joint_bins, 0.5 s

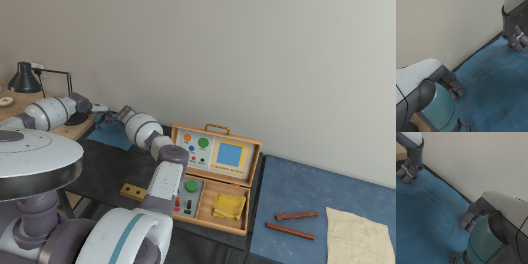R joints 86 -2 -85 50 39 -58 60, 888 197 20, 0 0 -100, 100 8 0, 53, tips 21 21 153, 29 94 155, 6 94 154. L joints 79 44 -72 62 70 -43 6, 903 394 21, 1 0 -100, -98 20 -1, 53, tips 21 -20 153, 30 -94 155, 6 -93 154. Torso joints 526. Base. Camera -163 -361 1096, 73 13 -67, 25 -97 8

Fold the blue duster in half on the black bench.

128 128 128 128 128 128 128 80 128 131 128 128 123 128 128 122 128 128 128 128 128 128 128 128 81 127 125 128 128 134 128 128 134 128 128 128 128 128
